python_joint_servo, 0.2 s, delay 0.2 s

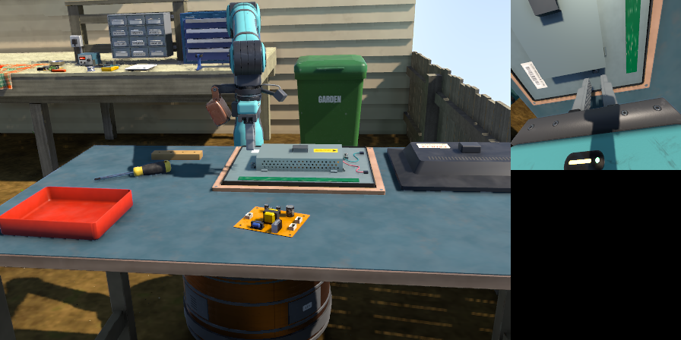R joints -9 -15 117 0 78 98, 490 68 933, 0 0 -100, 100 1 0, 19. Base. Camera 1706 240 1296, -93 -12 -33, -12 99 -4
arm.servo_j([-0.158, -0.266, 2.043, -0.001, 1.367, 1.716])
arm.gripper.move(0.019)
base.move(0.000, 0.000, 0.000)

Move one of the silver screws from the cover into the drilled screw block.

arm.servo_j([-0.161, -0.263, 2.060, 0.003, 1.347, 1.749])
